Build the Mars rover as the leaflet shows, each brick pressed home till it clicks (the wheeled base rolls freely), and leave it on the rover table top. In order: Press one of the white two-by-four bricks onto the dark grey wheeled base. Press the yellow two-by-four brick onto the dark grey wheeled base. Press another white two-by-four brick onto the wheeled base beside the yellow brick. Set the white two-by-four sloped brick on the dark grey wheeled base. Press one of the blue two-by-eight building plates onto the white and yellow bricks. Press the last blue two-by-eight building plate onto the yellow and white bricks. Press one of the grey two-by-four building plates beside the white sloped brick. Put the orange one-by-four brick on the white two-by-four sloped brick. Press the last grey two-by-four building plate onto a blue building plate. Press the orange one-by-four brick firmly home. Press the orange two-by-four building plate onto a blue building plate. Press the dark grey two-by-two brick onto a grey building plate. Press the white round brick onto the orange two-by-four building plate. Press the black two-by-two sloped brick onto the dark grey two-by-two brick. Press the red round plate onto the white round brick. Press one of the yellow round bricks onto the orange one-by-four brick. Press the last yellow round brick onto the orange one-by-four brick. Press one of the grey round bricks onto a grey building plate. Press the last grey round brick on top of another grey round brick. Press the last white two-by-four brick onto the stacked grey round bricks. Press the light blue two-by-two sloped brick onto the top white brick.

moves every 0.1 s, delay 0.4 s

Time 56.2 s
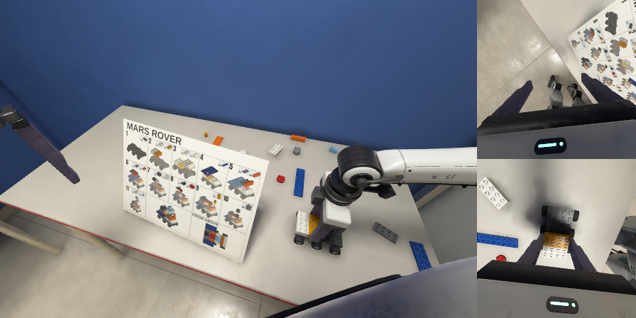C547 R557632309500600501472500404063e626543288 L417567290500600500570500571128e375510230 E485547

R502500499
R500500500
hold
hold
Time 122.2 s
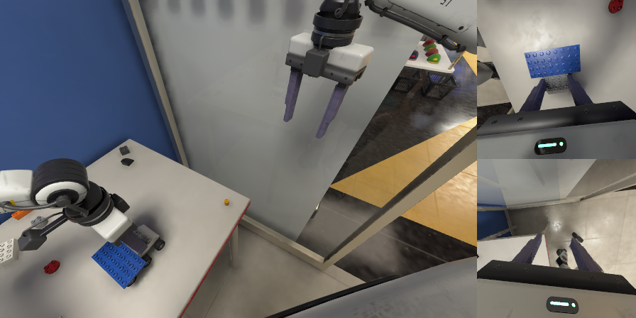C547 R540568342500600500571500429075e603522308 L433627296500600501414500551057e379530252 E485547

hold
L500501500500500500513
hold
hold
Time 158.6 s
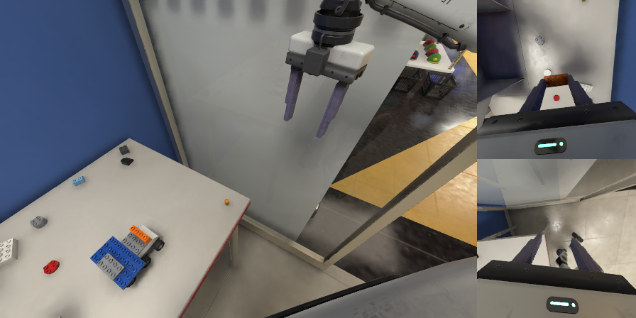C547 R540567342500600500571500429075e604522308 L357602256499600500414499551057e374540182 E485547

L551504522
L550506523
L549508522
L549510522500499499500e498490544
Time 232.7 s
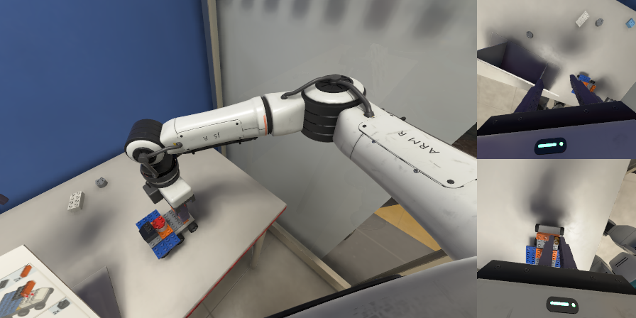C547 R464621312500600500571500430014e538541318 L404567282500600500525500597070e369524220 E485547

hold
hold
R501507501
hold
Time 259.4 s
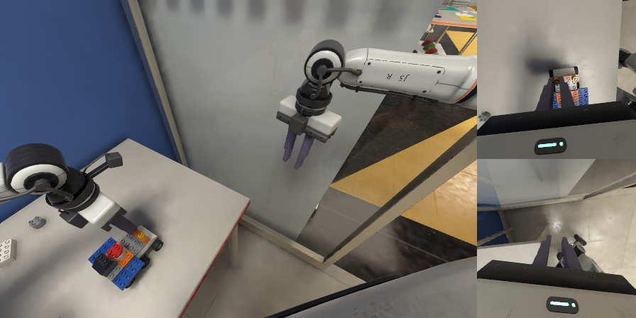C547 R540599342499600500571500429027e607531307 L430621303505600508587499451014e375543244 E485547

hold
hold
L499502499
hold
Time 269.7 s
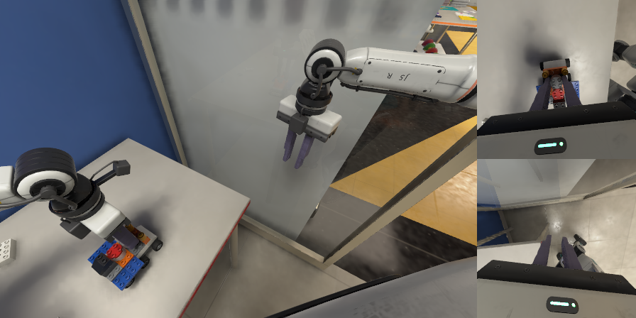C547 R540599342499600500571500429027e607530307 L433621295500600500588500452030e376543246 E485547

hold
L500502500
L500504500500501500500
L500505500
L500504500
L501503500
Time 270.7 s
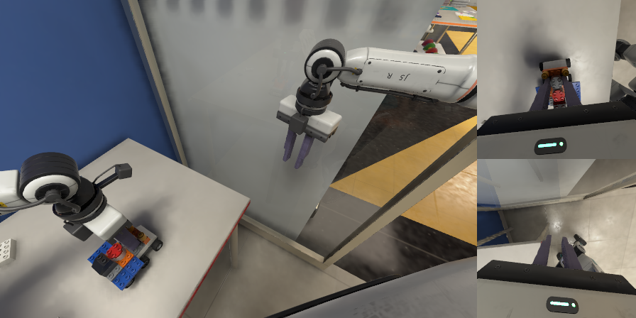C547 R540599342499600500571500429027e607530307 L433624295500600500587500451030e376544246 E485547

L500505499
L500508499
L499511498
L500511498
hold
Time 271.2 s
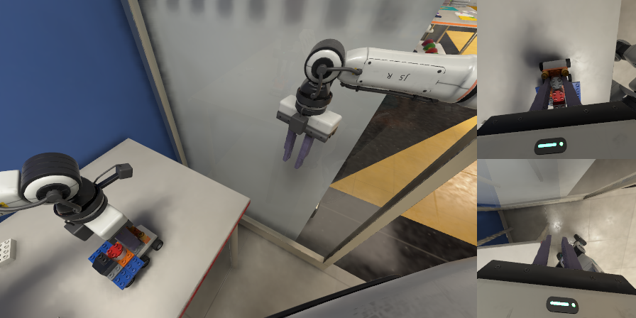C547 R540599342499600500571500429027e607530307 L433624295500600500587500452030e376544247 E485547

L499510497
L499506497
L499503497
L499502498
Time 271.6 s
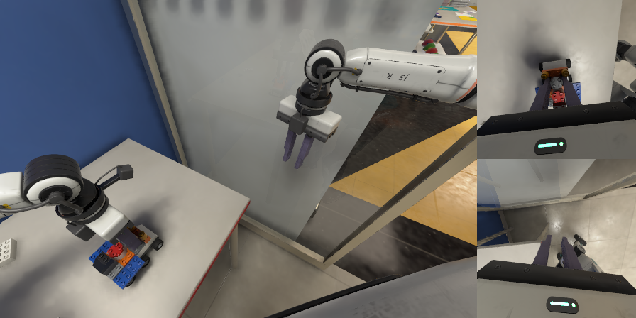C547 R540599342499600500571500429027e607531307 L433625296500600501587500452030e376545247 E485547

hold
L500502499
hold
hold
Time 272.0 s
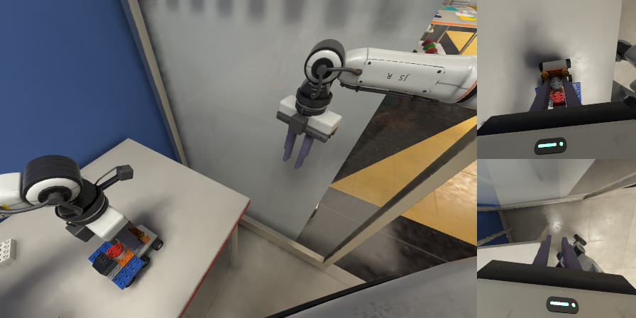C547 R540599342499600500571500429027e607531307 L433625295500600501587500451030e376545246 E485547

L500502499499500500513
hold
hold
hold
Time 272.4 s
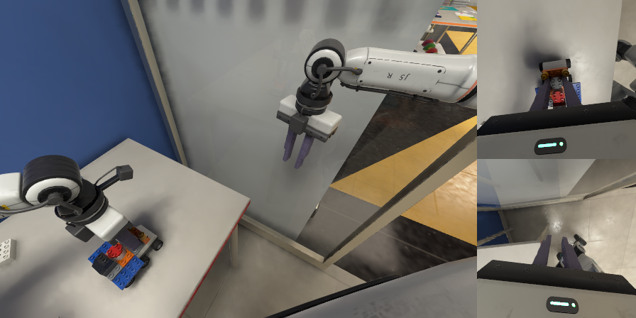C547 R540599342499600500571500429027e607530307 L433625295500600501587500451030e376545246 E485547

hold
hold
L500498500
L500487500
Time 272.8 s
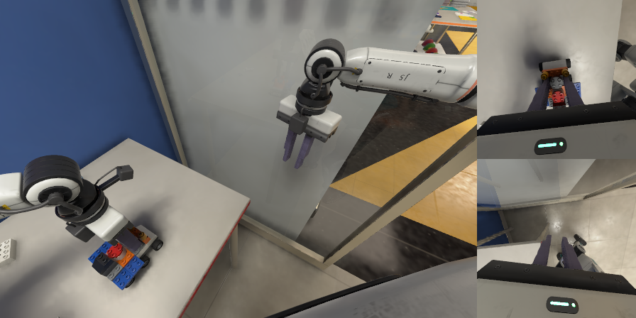C547 R540599342499600500571500429027e607530307 L433625295500600500587500451043e376545246 E485547

L499473499500499500500
L496463496500497500500e496481494
L491460492500494500510
L478469482500486500500
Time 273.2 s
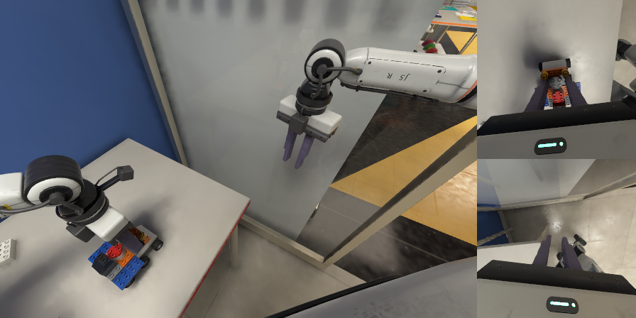C547 R540599342500600500571500429027e607530307 L433625295500600500587500451043e376545247 E485547

L466482472499478500500
L460492466499474500500
L459497465499474500500
L459499466500474500500
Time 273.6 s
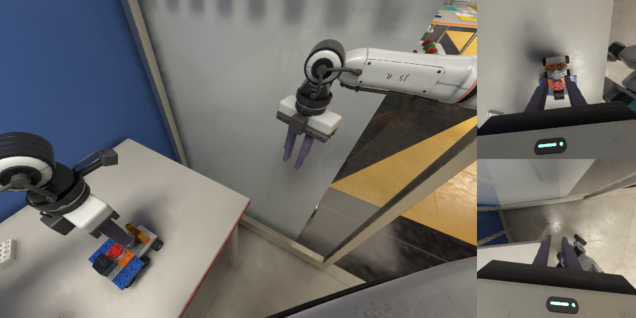C547 R540599342499600500571500429027e607531307 L431611293500600501590500456043e374538243 E485547

L459500466500473500500
L459501465499473501500
L459501465499474501500
L459500466499474500500
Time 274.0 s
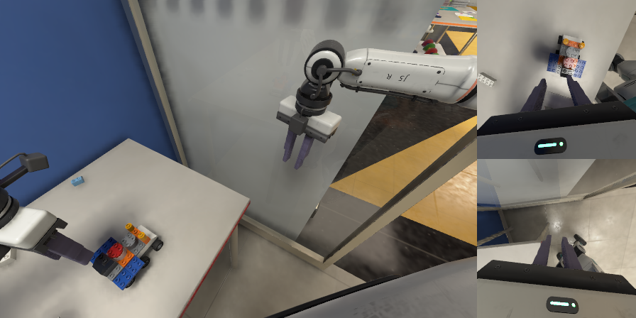C547 R540599342499600500571500429027e607531307 L415605280501600500600500490053e368537220 E485547

L458500466499474500500e515501452
L458500465499474500500e517503457
L459500465499474501500e518502461
L459500466500474501500e518500467
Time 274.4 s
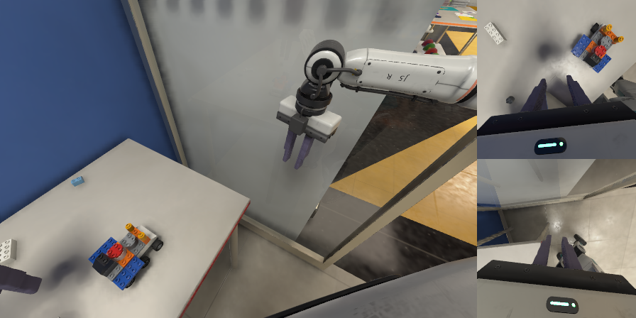C547 R540599342499600500571500429027e607531307 L397605265500600501595500530053e370536194 E485547

L459501466500473500500e518500472
L459502466499473500500e515500477
L460505466499474501500e513500482
L462515469500476501500e511501486
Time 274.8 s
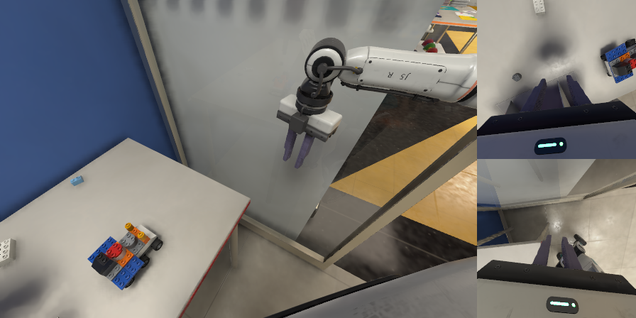C547 R540598342499600500571500429027e607530307 L379605249500600500576499565053e378536174 E485547

Re500500500 L466526472500479501500e507502491
Re500498500 L474536479499484501500e502502497
Re500497500 L483541486500488501500e498501502
L491539493500493501500e497502505
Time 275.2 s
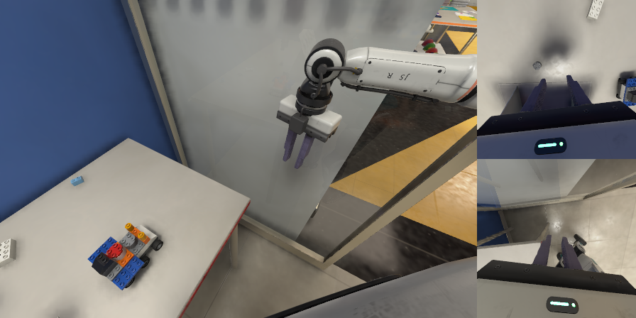C547 R540599342499600500571500429027e607530307 L361606234501600500544499590053e386536163 E485547

L496532497500497501500
L499518500500499501500
L500506499
L500500500500500500500
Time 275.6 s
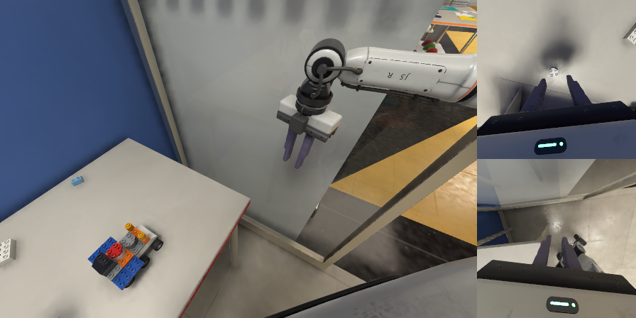C547 R541599342499600500571500429027e607530307 L350621225501600500519500598053e387537162 E485547

hold
hold
L501507500500496500500
L501513500500494500500
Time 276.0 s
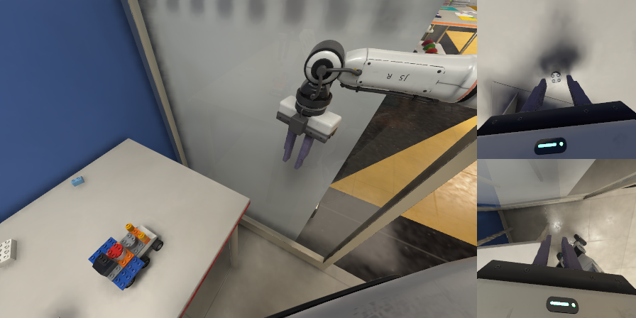C547 R540599342499600500571500429027e607530307 L348630224500600500516500599053e386538163 E485547

L500515499500496500500
L499513500
L500512500
L500511500
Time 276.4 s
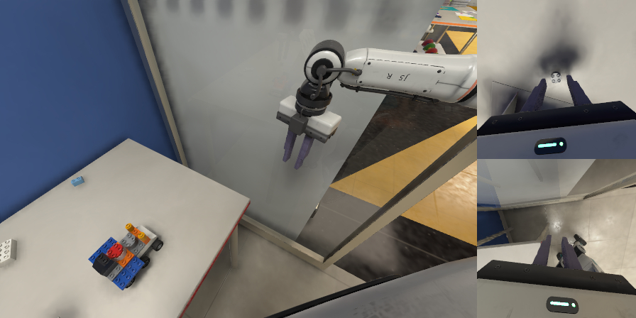C547 R540599342499600500571500429027e607530307 L349631224500600500514500599053e385538164 E485547

L500507500
hold
hold
L500500500500500500460
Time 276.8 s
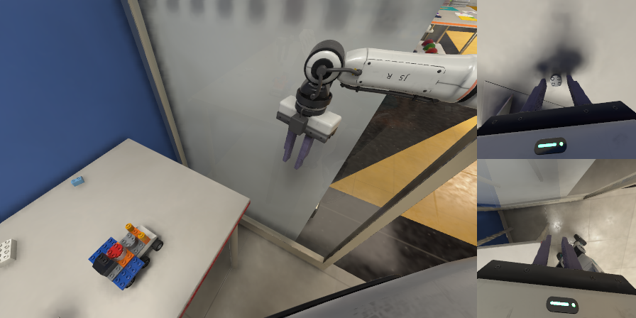C547 R540599342499600500571500429027e607530307 L349637224500600500510500599053e384538165 E485547

L500500500500500500460
L500500500500500500460
hold
hold
L500500500500499500469
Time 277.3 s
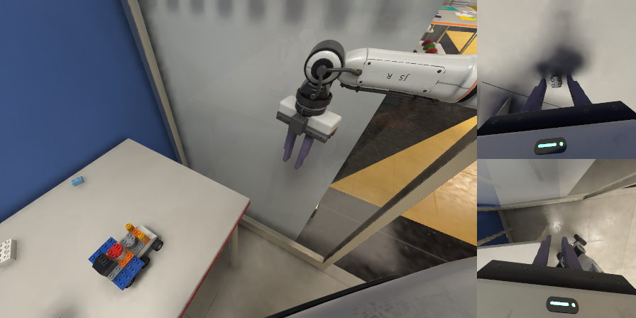C547 R540599342499600500571500429027e607530307 L349639224500600500510500599053e383538166 E485547

L500499500e501504499
L500493500
L500486500
L500483500
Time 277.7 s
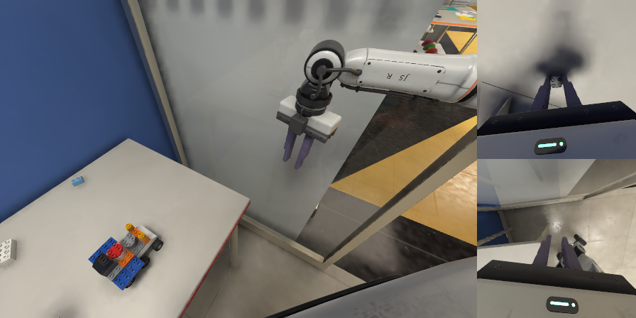C547 R540599342499600500571500429027e607530307 L349639224500600500510500599031e383538166 E485547

L500484500
L500491500
L500497500
hold
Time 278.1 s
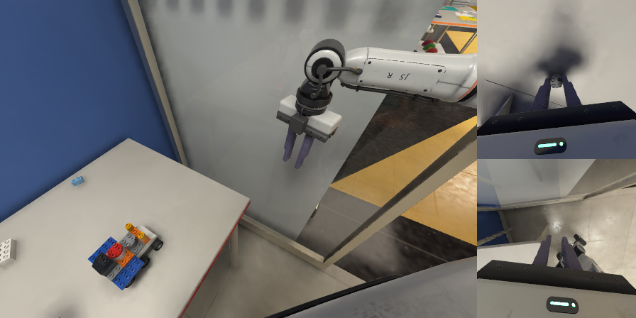C547 R540599342500600500571500429027e607530307 L349634224500600500509500600030e385538165 E485547

hold
L501487500500502500500
L502473502500503500500e505500494
L506462505500505500500e505501494
L511457510500509500500e503499496
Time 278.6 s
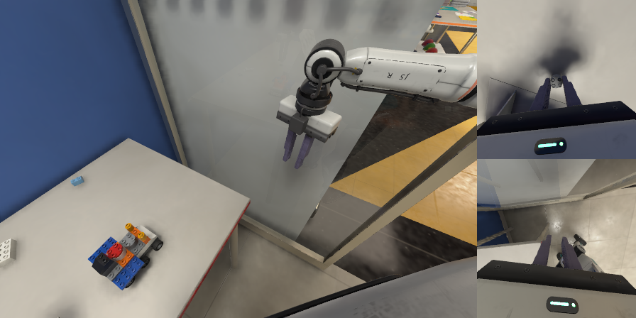C547 R540599342500600500571500429027e607530307 L349631224500600500509500600030e385537164 E485547

L520460517500514500500e499498501
L529466523499519499500e494498506
L535478529499523499500e490499511
L539489533500526499500e487500516
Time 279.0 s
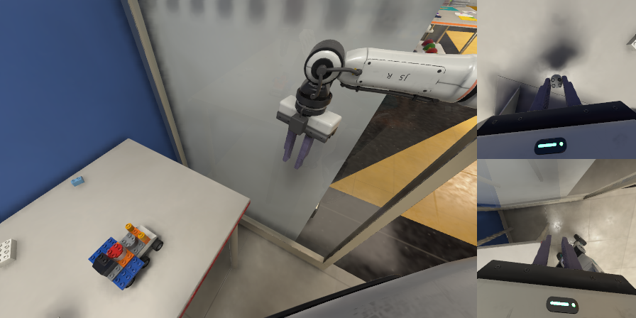C547 R540599342499600500571500429027e607530307 L350619225500600500516500599030e387538161 E485547

L541496535500527499500e484500521
L541499535500527499500e482500526
L541500534500527499500
L541500534501527500500
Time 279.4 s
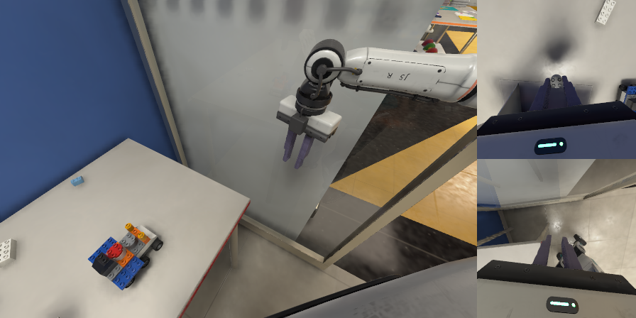C547 R540599342500600500571500429027e607530307 L363606236500600500544500590030e386537163 E485547

L541500534501527500500
L541500535500527499500
L541500535500528499500
L540500535501528499500
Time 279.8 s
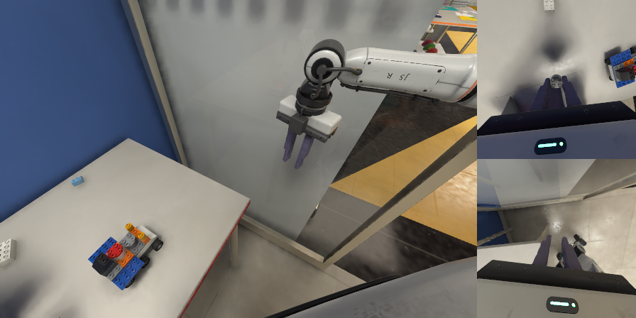C547 R540599342500600500571500429027e607530307 L381605251500600499577501564030e378537175 E485547

L540500534501527499500
Re500501500 L541500534500527500500e497499559
L541500535500527500500e501499560
L540500535501526499500e506499558
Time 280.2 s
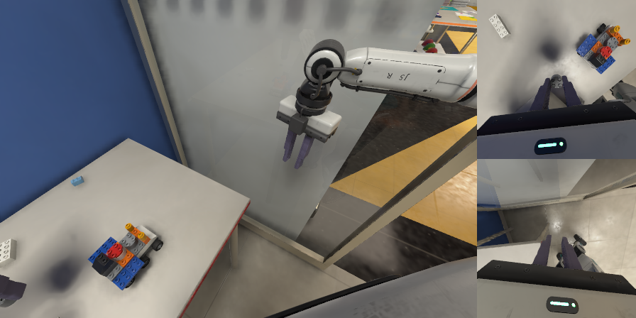C547 R540599342500600500571500429027e607530307 L399605266500600499596501527030e370536195 E485547

L539503533501526499500e511500555
L537505531501525500500e515501551
L530510525501520500500e514504539
L521514518501514499500e511504526
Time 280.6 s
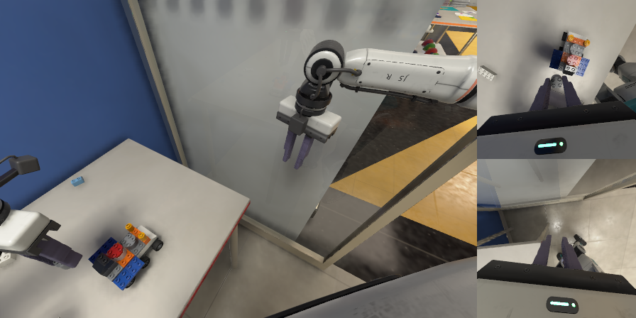C547 R540599342500600500571500429027e607530307 L417605281500600499599500486030e368537221 E485547

Re500502500 L510510509500507499500e506504512
L503503503
hold
hold
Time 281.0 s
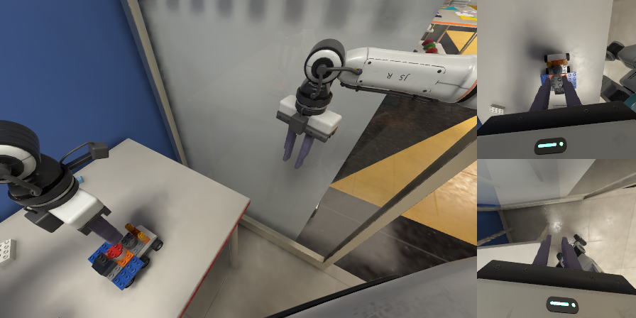C547 R540599342500600500571500429027e607530307 L431608294500600500589500454030e374537243 E485547

hold
L500503500500497500500
L500507500500495500500
L500511500500496500500
L500514500
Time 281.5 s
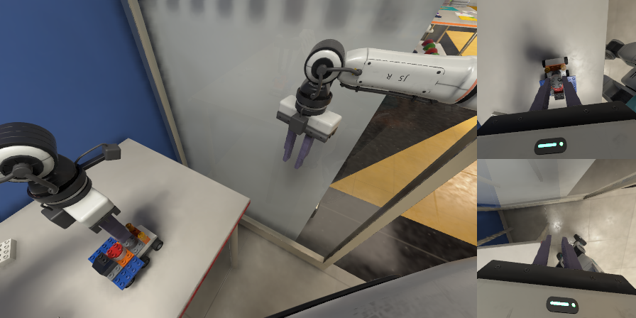C547 R540599342500600500571500429027e607531307 L433610295500600500587500451030e376538246 E485547

L500512500
L500509500
L500506500501500500500
L500505499
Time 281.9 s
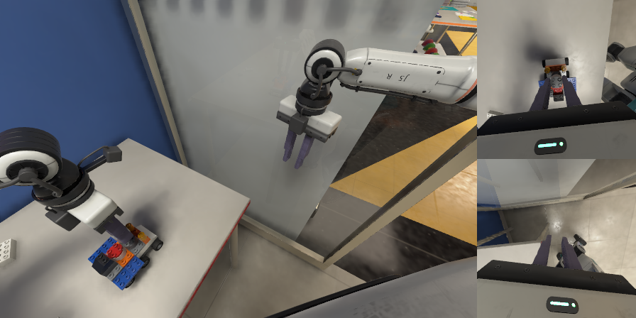C547 R540599342500600500571500429027e607531307 L433613295500600500589500455030e376539247 E485547

L500504499
L500504500
hold
hold
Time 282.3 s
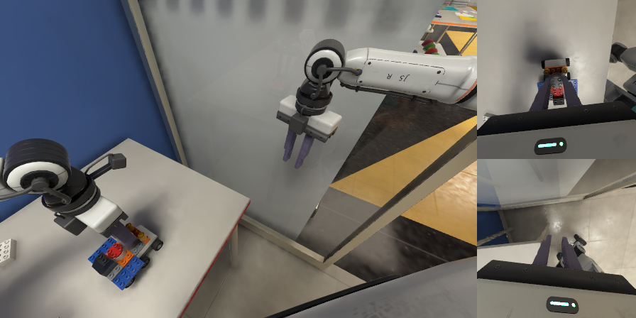C547 R540599342499600500571500429027e607531307 L433617295500600500589500455030e376541246 E485547

hold
hold
hold
L500505500
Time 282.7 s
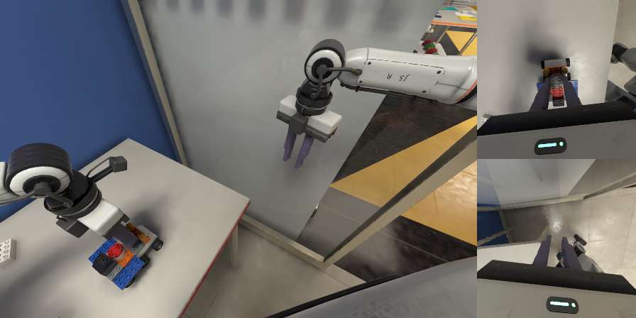C547 R540599342499600500571500429027e607531307 L433619295500600500590500455030e376542246 E485547

L500508500
L499510499
L499510499
hold
hold
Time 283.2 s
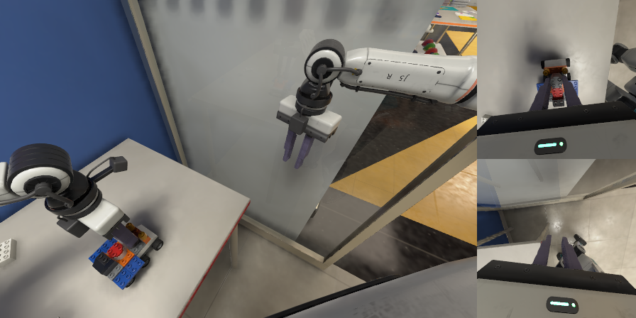C547 R540599342499600500571500429027e607531307 L433619295500600501590500455030e376542246 E485547

L499506498
L499503498
L499502498
hold
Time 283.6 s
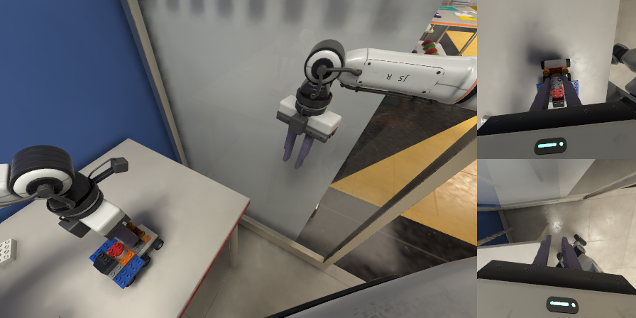C547 R540599342499600500571500429027e607531307 L433620296500600501589500455031e376542247 E485547

hold
hold
L499504499
L499507499
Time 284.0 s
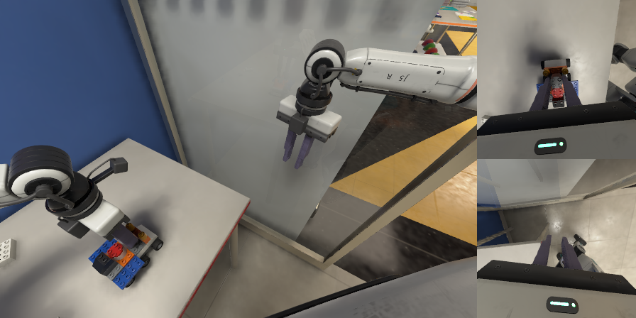C547 R540599342499600500571500429027e607531307 L433619295500600501589500455030e376542246 E485547

L499510499
L499513499
hold
hold
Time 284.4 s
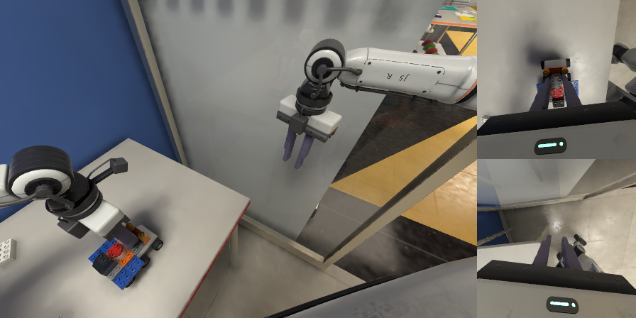C547 R540599342499600500571500429027e607531307 L433620295500600501589500455030e376542246 E485547

L499505498
L499501498
L499500499
hold
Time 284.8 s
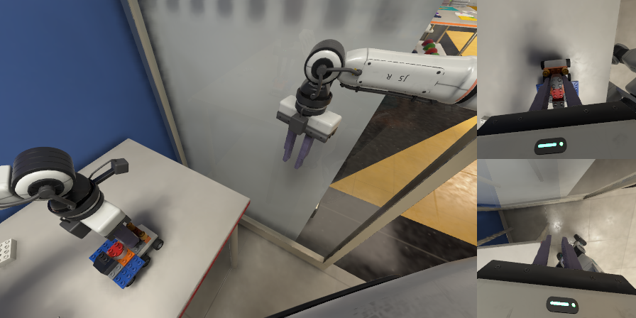C547 R540599342499600500571500429027e607531307 L433620296501600501589500455031e376543247 E485547

hold
hold
L500499500500500500513
hold
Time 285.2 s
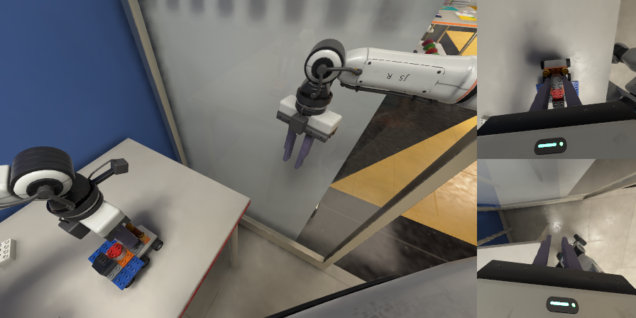C547 R540599342500600500571500429027e607531307 L433620295500600501589500455031e376543246 E485547

hold
hold
L500498500
L500487500
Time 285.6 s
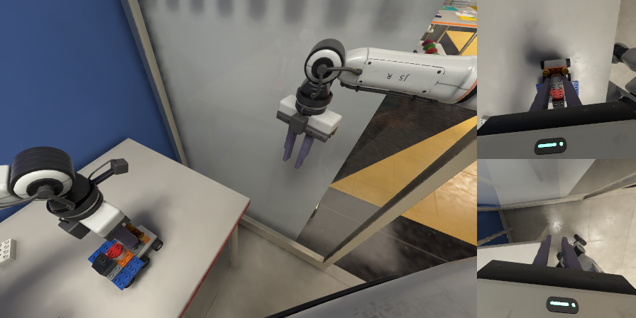C547 R540599342499600500571500429027e607531307 L433620295500600501589500455032e376543246 E485547

L498475500500498500540
L485474500500487500540
L471480499499476500521
L463488499499469500500
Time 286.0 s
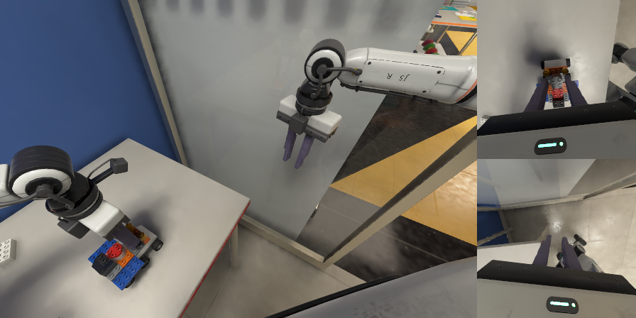C547 R540599342500600500571500429027e607531307 L433619295500600500589500455044e376542246 E485547

L459494499500467500500e491494474
L457496499500467500500
L457497499500467500500
L458499499500467500500
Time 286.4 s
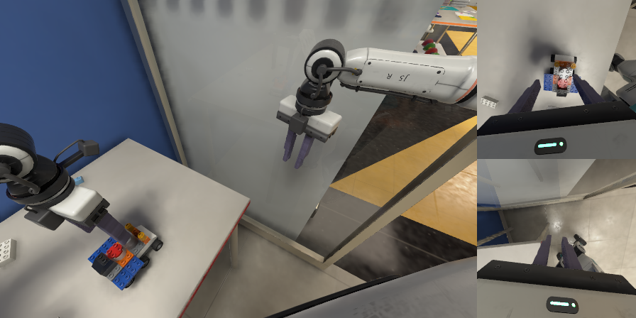C547 R540599342499600500571500429027e607531307 L424609295500600500598500479085e374539241 E485547

L458500499500467501500
L457500499499467501500
L457500499499467500500
L457501499500468500500
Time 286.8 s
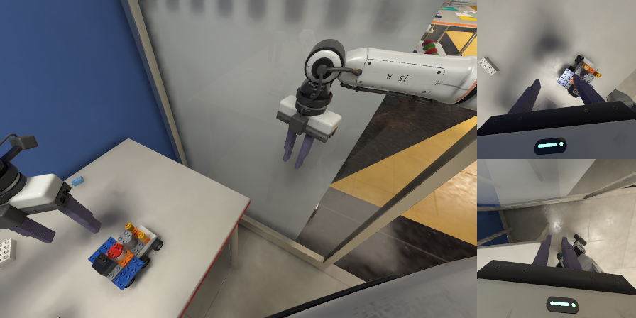C547 R540599342499600500571500429027e607531307 L406607294501600500596499529085e370537229 E485547

L457502499500468501500
L458504499500467501500
L458507499500467501500
L459510499500467501500
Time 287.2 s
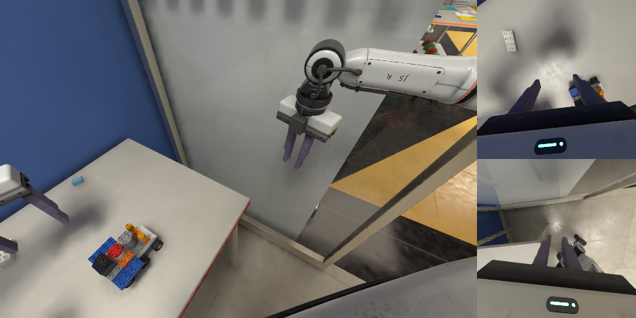C547 R540599342499600500571500429027e607531307 L387607294501600500570500572085e369537222 E485547

L460513499501467501500e499499500
L461517500501467501500
L463521500500468500500
L467526499500468500500
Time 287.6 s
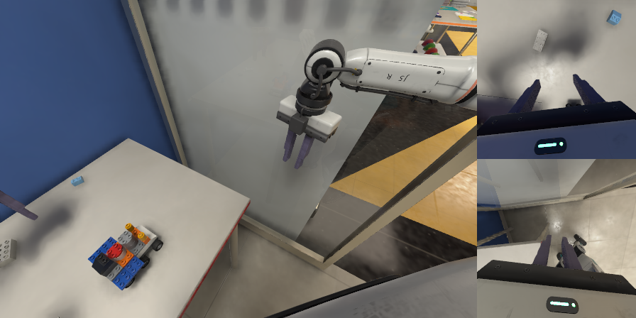C547 R540599342499600500571500429027e607531307 L369610293501600499526500596085e368538218 E485547

L469528499500468501500
L474528500500470501500
L480525500500475501500
L489515500501486501500
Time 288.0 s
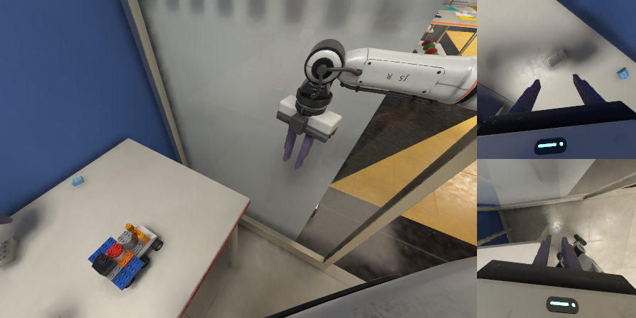C547 R540599342499600500571500429027e607531307 L352618293501600500477501597085e368539220 E485547

hold
hold
hold
hold
